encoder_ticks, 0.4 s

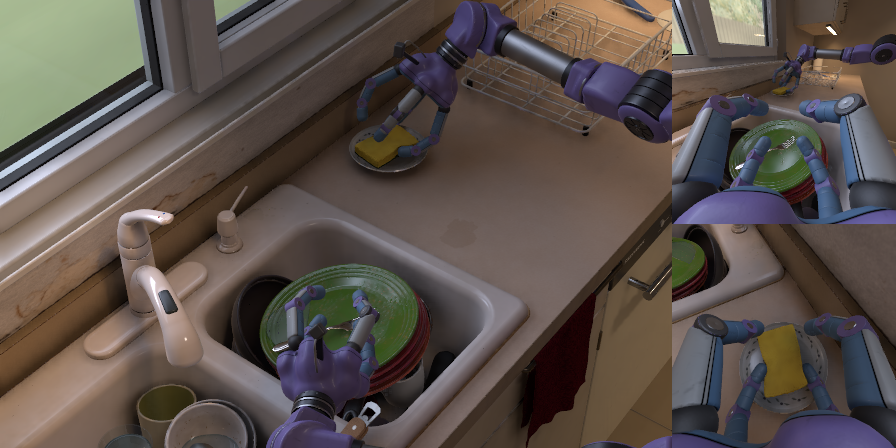R joints 50 44 34 -137 92 -145, 747 -646 64, 60 41 -69, -1 -86 -51, 83, tips 0 -51 179, 52 0 179, 0 52 179, -52 0 179. L joints 49 -5 41 120 -105 78, 736 -64 150, -1 -100 0, -71 0 70, 66, tips 0 43 179, 43 0 179, 0 -43 179, -42 0 179. Camera 503 1104 1362, 15 -74 -66, -98 -17 -3
2618,2544,2437,487,3093,396,83,0,-51,179,52,0,179,0,52,179,-52,0,179,2603,1997,2510,3416,848,2932,66,0,43,179,43,0,179,0,-43,179,-42,0,179

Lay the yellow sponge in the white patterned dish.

2623,2541,2428,484,3087,392,81,0,-51,179,52,0,179,-1,50,178,-49,2,178,2604,1997,2509,3416,848,2931,66,0,42,179,43,0,179,0,-43,179,-42,0,179
